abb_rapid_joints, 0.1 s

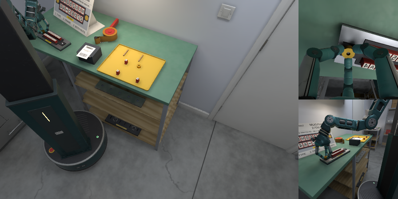R joints 8 19 81 20 -65 148, 551 -29 940, 0 0 -100, -93 -37 0, 21, tips 0 -18 151, 16 9 151, -17 10 151. Torso joints 836. Base. Camera -836 -337 1836, 52 -22 -82, -33 -94 5
MoveAbsJ [7.7,19.2,80.9,20.1,-65.5,148.1], vmax, fine, tool0;
g_MoveTo 21.3;
Set_thumb [0.0,-18.5,151.3];
Set_index [16.4,9.5,151.1];
Set_middle [-16.7,9.7,151.0];
Set_torso [836.0];
Set_base [0.0,0.0,0.0];

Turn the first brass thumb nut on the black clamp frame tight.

MoveAbsJ [7.0,18.8,81.8,16.8,-64.3,153.6], vmax, fine, tool0;
g_MoveTo 6.0;
Set_thumb [0.0,1.6,140.6];
Set_index [-8.9,-5.2,134.6];
Set_middle [8.7,-5.0,134.4];
